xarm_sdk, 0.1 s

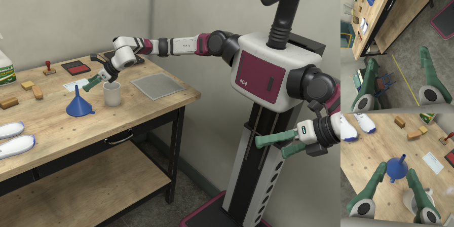R 497 -530 150, 52 -54 -66, -73 -69 -1, 50. L 379 250 308, 22 -66 -72, -81 30 -51, 100. Camera 970 494 792, -56 -60 -57, -77 64 7
right.set_servo_cartesian([497.0, -529.7, 150.0, -179.0, -48.4, -47.3])
right.set_gripper_position(423)
left.set_servo_cartesian([378.6, 249.9, 308.2, -144.6, -27.6, -128.5])
left.set_gripper_position(850)

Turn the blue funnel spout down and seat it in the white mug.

right.set_servo_cartesian([504.5, -550.9, 139.2, -179.8, -45.8, -52.6])
right.set_gripper_position(270)
left.set_servo_cartesian([378.7, 250.0, 308.1, -144.6, -27.6, -128.5])
